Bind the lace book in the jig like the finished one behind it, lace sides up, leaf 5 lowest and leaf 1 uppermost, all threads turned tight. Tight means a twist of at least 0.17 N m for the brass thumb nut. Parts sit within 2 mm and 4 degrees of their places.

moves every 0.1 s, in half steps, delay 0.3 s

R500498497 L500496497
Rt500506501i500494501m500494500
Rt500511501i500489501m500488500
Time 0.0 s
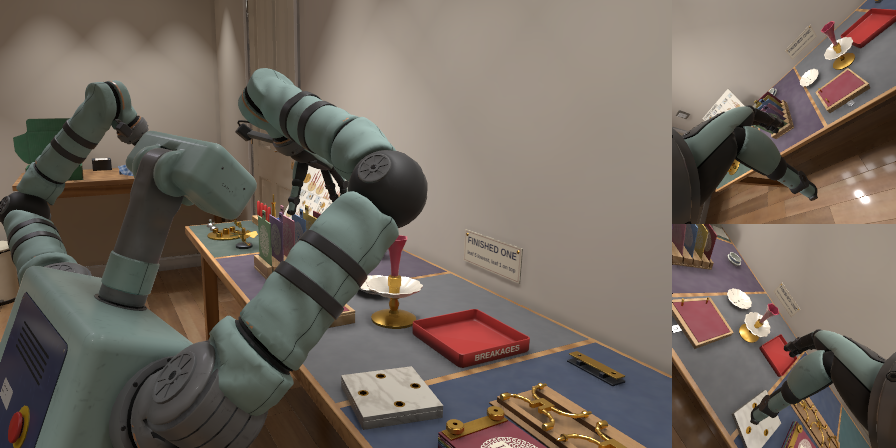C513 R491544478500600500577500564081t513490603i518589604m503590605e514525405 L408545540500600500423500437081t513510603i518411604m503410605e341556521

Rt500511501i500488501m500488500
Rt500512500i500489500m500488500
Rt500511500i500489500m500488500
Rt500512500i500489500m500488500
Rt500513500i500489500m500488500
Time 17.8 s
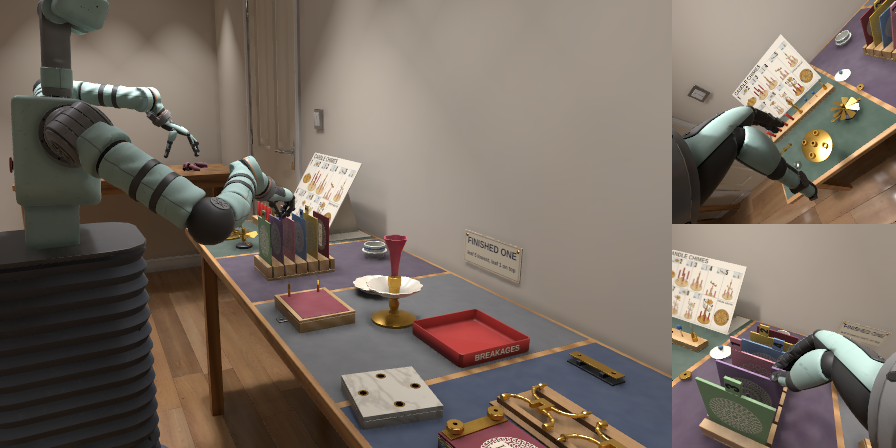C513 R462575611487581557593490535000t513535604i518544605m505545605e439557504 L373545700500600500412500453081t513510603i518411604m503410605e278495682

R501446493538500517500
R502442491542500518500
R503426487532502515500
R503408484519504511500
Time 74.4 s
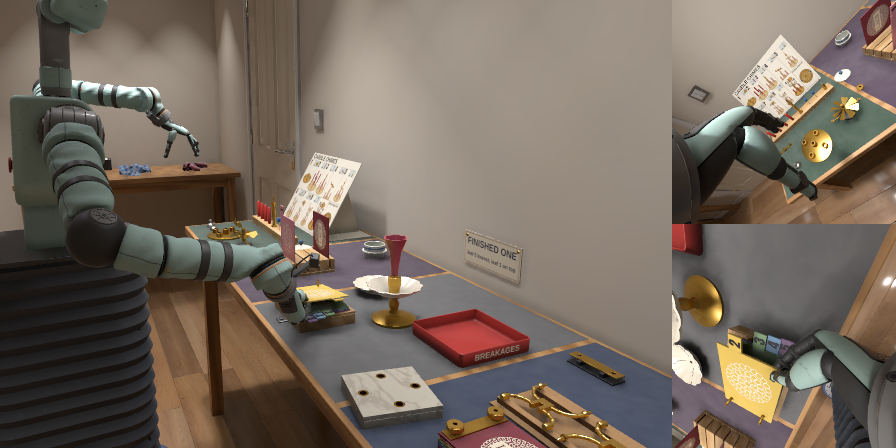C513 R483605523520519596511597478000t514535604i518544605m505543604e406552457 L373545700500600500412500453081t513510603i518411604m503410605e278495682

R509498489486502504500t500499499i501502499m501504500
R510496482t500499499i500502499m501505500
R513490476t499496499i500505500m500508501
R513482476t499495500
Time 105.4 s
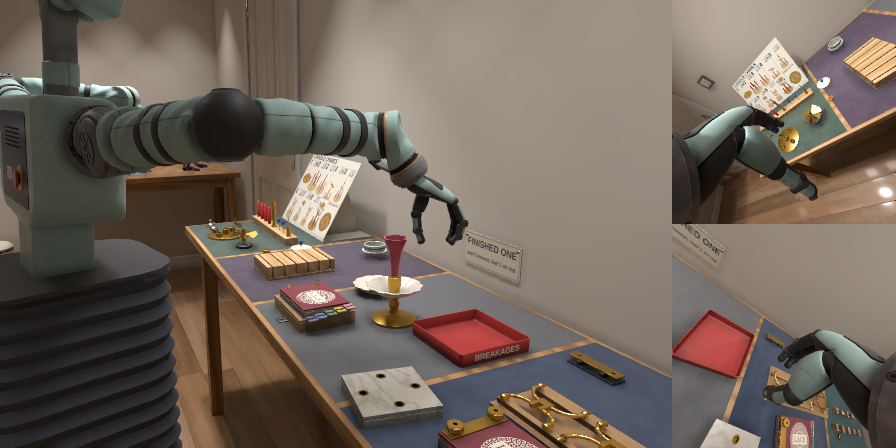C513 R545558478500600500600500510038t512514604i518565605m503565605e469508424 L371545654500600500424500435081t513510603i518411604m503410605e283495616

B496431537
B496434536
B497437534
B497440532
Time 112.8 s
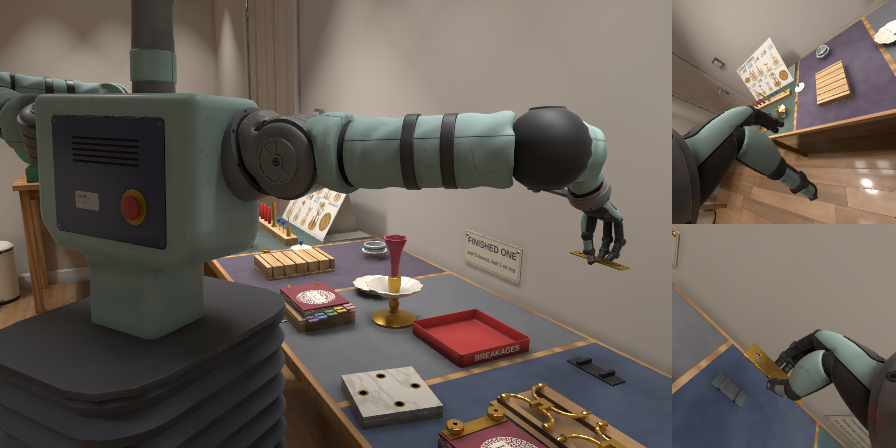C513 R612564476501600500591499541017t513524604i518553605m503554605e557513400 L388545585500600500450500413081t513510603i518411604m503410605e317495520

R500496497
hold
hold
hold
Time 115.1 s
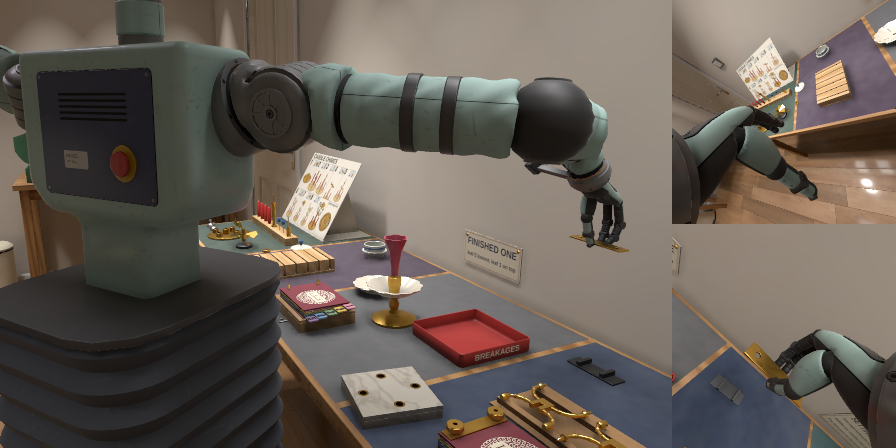C513 R611559475500600500591500542017t514524604i518553605m503554605e556505400 L388545585500600500450500414081t513510603i518411604m503410605e320478523

R481496510500494500500 L498496499
R461496524500486500500
R436496540500478500500
R415496555500470500500
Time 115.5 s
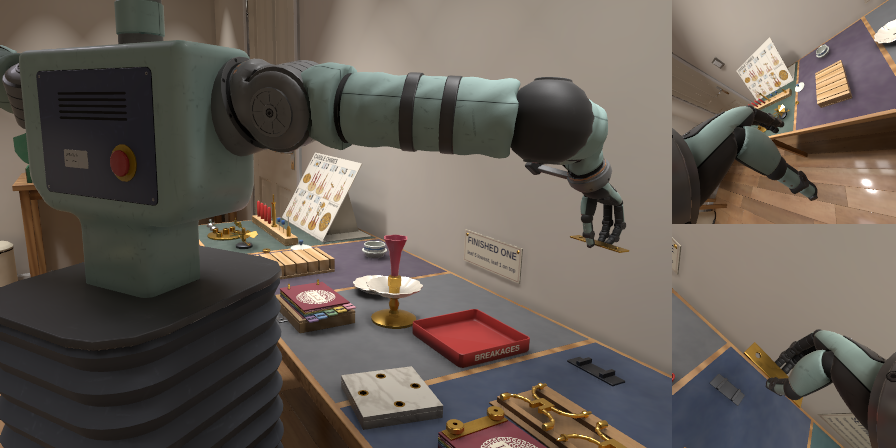C513 R611559475500600500591500541017t514524604i518553605m503554605e556505400 L388545585500600500450500414081t513510603i518411604m503410605e320478523

R405498560500464500500
R404498562500464500500
R402498563502464501500
R404498562502464501500t501519493
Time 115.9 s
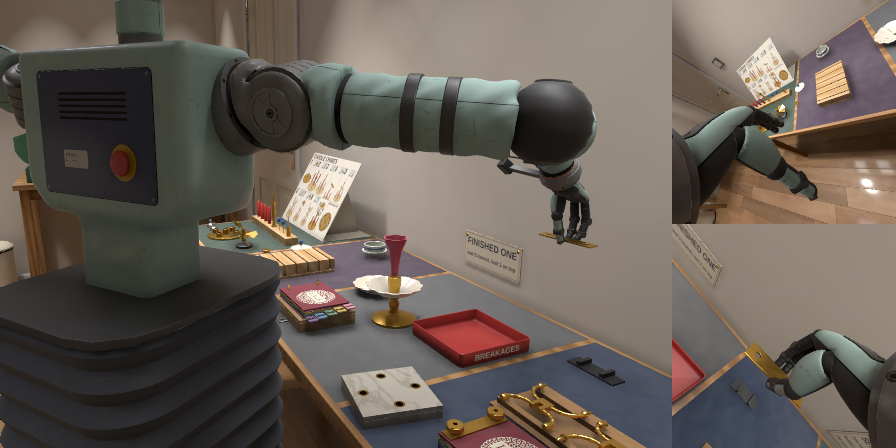C513 R598559484500600500583500556017t514524604i518553605m503554605e556506400 L388545585500600500450500413081t513510603i518411604m503410605e320478523

R404498562500464500500
R405498563502464501500
R405498563500464503500
R404500562499464502500
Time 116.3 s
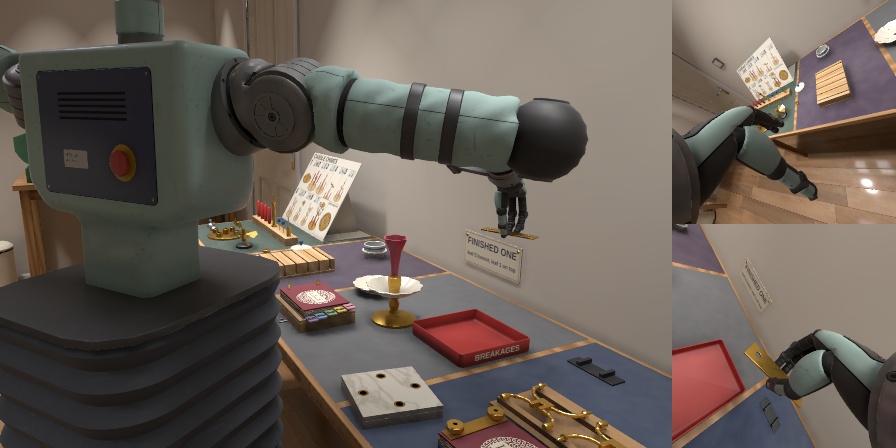C513 R577559497501600500565500576017t514524604i518553605m503554605e557512405 L388545585500600500450500413081t513510603i518411604m503410605e320478523

R404498562500464500500
R405498560502464501500
R404498562502464501500e491540574
R405498560502464501500e487538576
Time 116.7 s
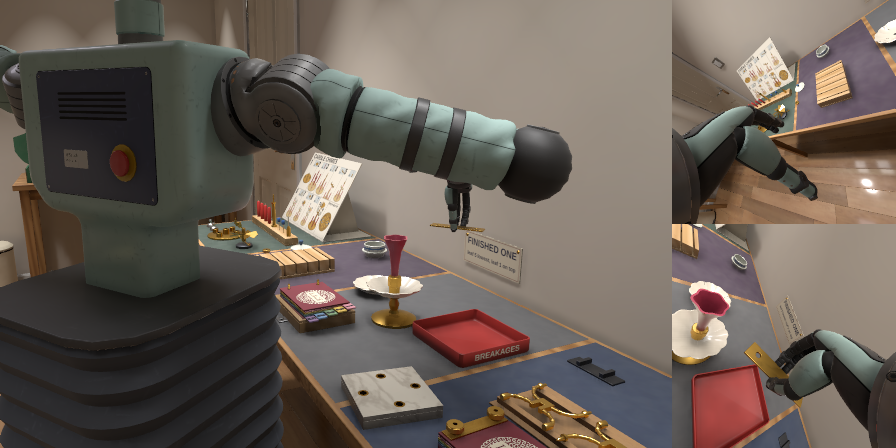C513 R556560511501600499542500591017t514524604i518553605m503554605e559520417 L388545585500600500450500413081t513510603i518411604m503410605e320478523

R405500560502464501500
R406502562502466501500
R408506560500466500500
R410514557500466500500
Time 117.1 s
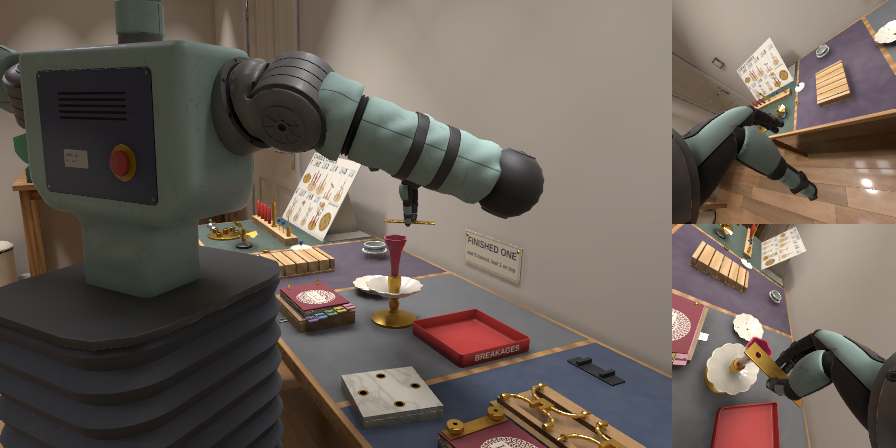C513 R534561525501600500516500599017t514524604i518553605m503554605e557528434 L388545585500600500450500413081t513510603i518411604m503410605e320478523

R417534552502468501500
R425556549502472501500
R432570544502474501500
R435576541502476501500
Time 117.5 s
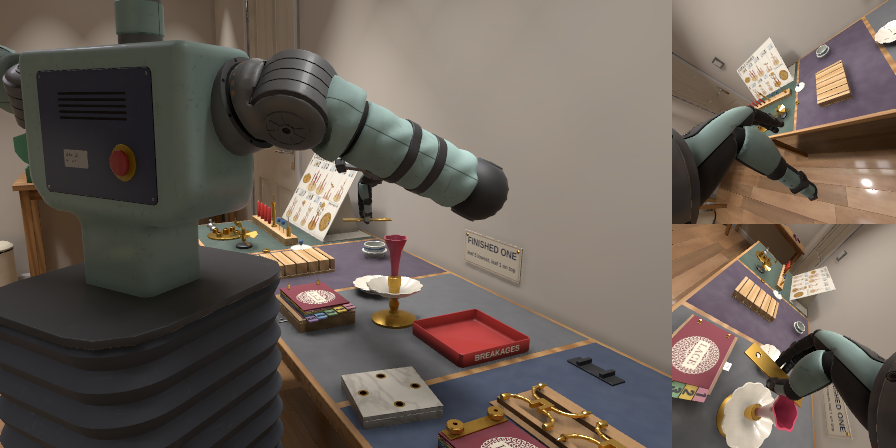C513 R513563539501600499489501599017t514524604i518553605m503554605e551533452 L388545585500600500450500413081t513510603i518411604m503410605e320478523

R436578540502478501500
R436580540502482501500t500518494m500493497
R439580540502488501500
R440576538502494501500
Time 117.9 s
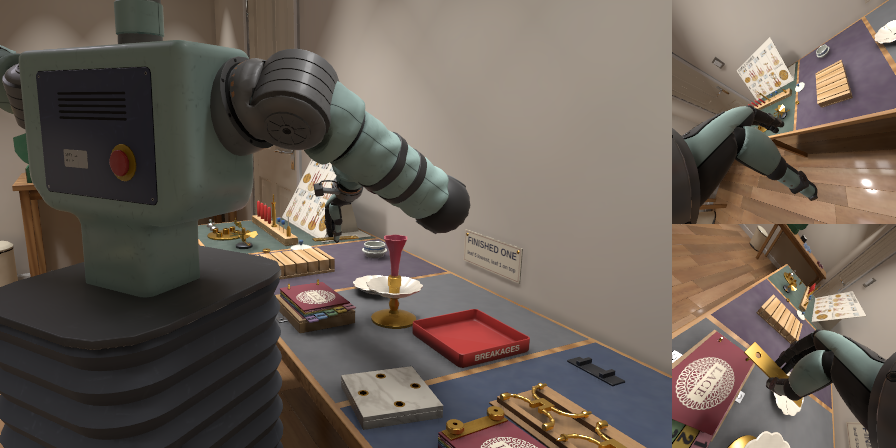C513 R497578550501600499468501595017t514524604i518553605m503554605e540541464 L388545585500600500450500413081t513510603i518411604m503410605e319478523

R454558529
R471536518
R489518506
R498504499
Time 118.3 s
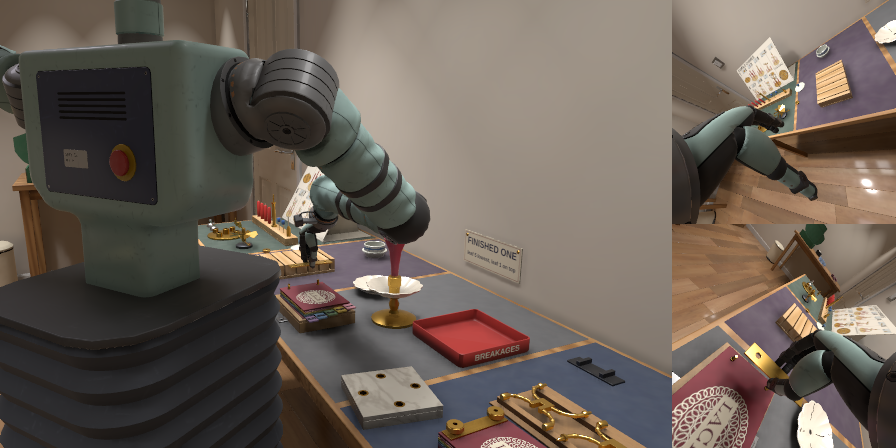C513 R481597560500600499458501591017t513524604i518553605m503554605e523549474 L388545585500600500450500413081t513510603i518411604m503410605e319478523

R503498497501500498500
hold
R501498496
R502500489502500501500
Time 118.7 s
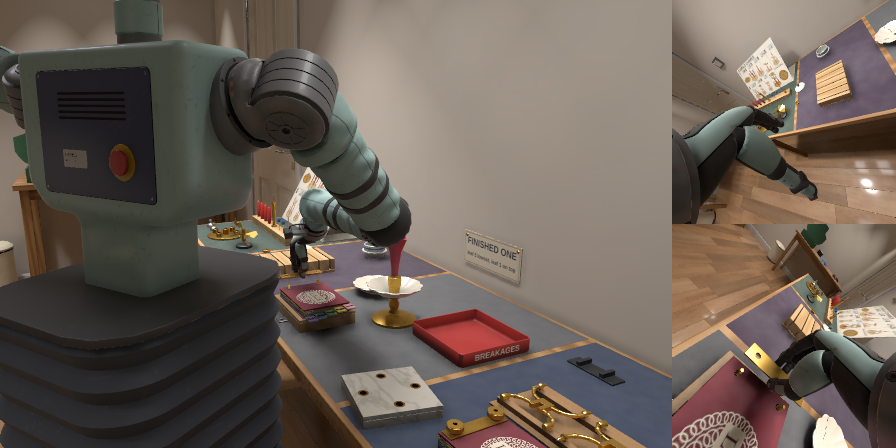C513 R478601562500600499458500591017t513524604i518553605m503554605e520550475 L388545585500600500450500414081t513510603i518411604m503410605e319478523

R507502480506500502500
R508502475507500501500
R510502477506500500500
R506502484
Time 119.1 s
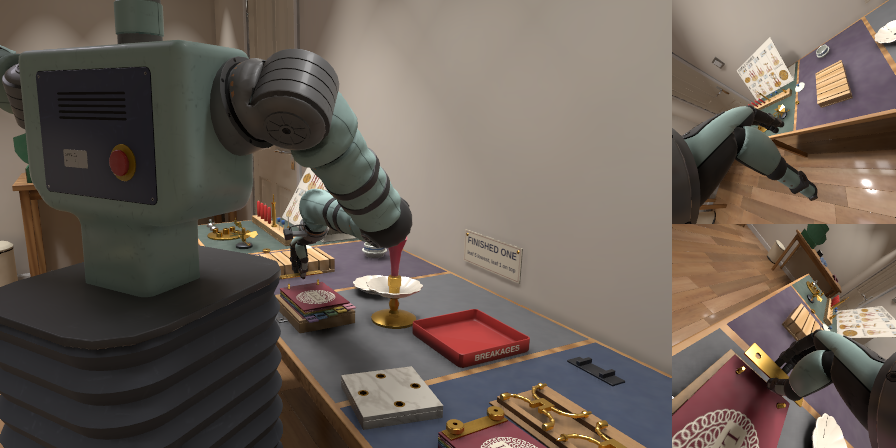C513 R478602561501600500458500591017t513524604i518553605m503554605e521550474 L388545585500600500450500414081t513510603i518411604m503410605e319478523

R502502494
R498504499
R498504499
R501504498
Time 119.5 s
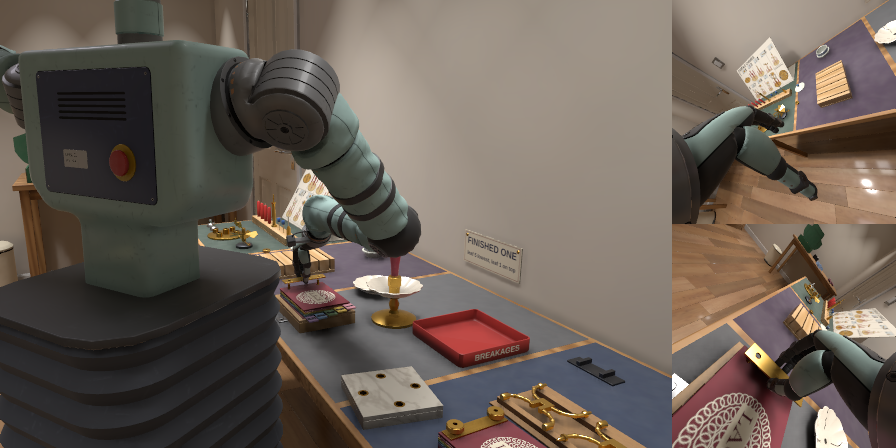C513 R480603557500600504458496591017t513524604i518553605m503554605e523553469 L388545585500600500450500414081t513510603i518411604m503410605e319478523

R503504497
R501504496
R501504496
hold
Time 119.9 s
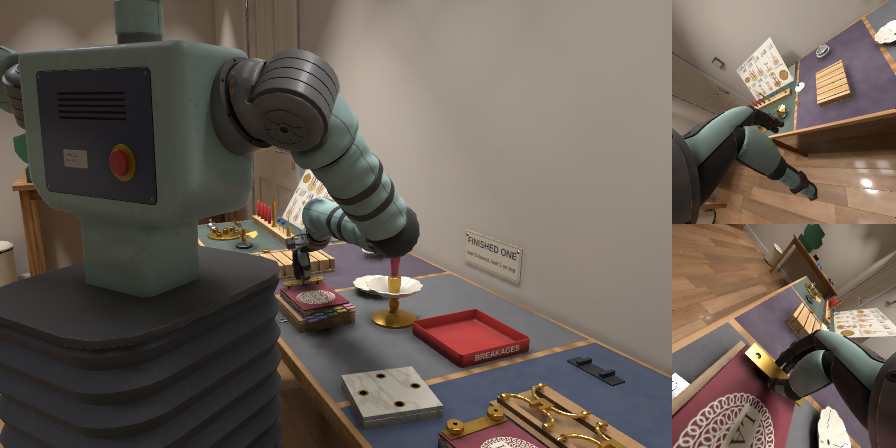C513 R480604557500600504458496591017t513524604i518553605m503554605e523553469 L388545585500600500450500414081t513510603i518411604m503410605e319478523

hold
R500498500t502514496i499491497m501495498
Rt501505499i500497499m500498499
Rt500499500i500501500m500501500
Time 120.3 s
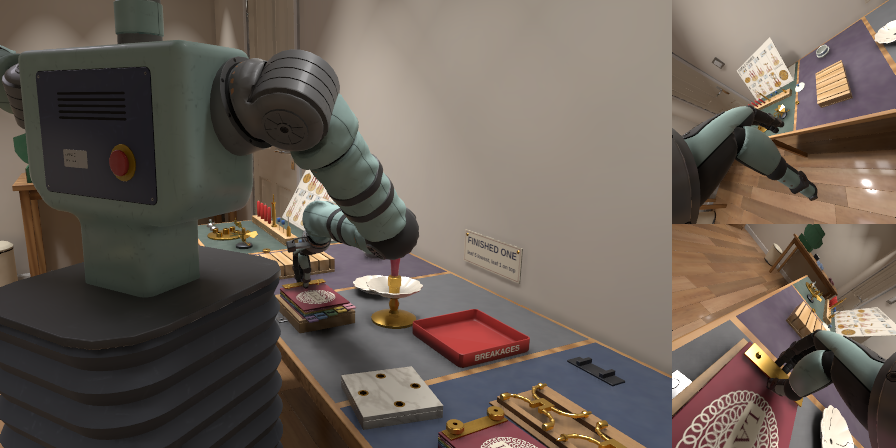C513 R480606557500600504458497591017t513524604i518553605m503554605e522553469 L388545585500600500450500414081t513510603i518411604m503410605e319478523

Rt500499500i500501500
Rt500498500i500502500m500502500
Rt500498500i500502500m500502500
R501498496t500494500i500506500m500506500
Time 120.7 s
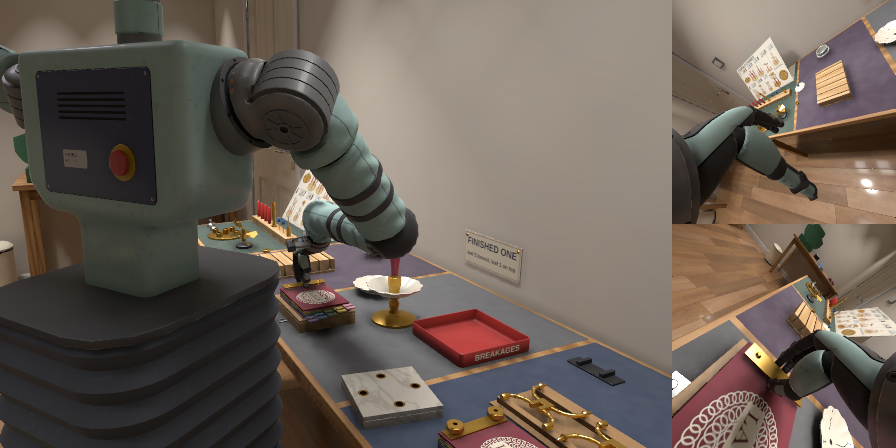C513 R480606557500600504458497591019t513523604i518554605m503555605e522553469 L388545585500600500450500414081t513510603i518411604m503410605e320478523

Rt500493500
Rt500492500
Rt500493501
hold
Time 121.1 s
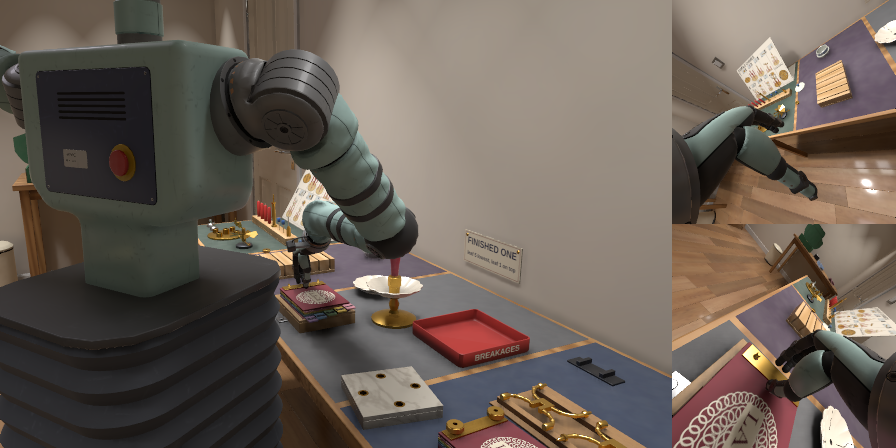C513 R480606557500600504458497591023t513522604i518557605m503558605e522553469 L388545585500600500450500414081t513510603i518411604m503410605e320478523

R501488498
R500476497
R500460497t500501500
R503452497t500503500
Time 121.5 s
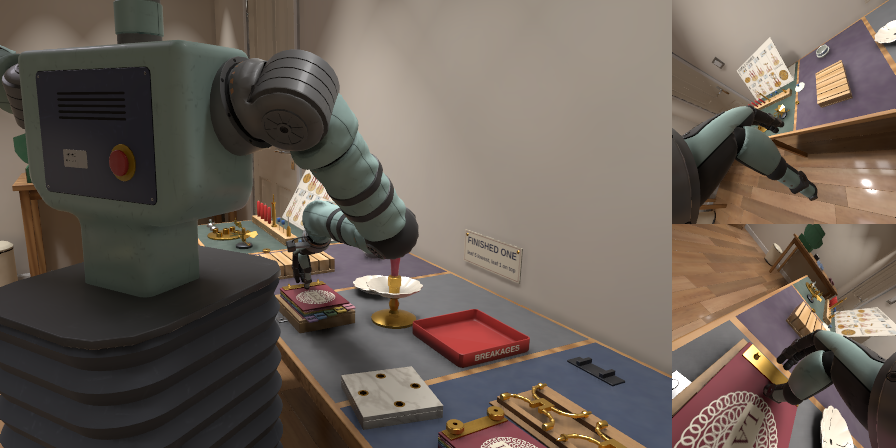C513 R480606557500600504458497591033t513516604i518561606m503562605e522553469 L388545585500600500450500413081t513510603i518411604m503410605e319478523

R503458497
R500468497t500503500
R500482497
hold
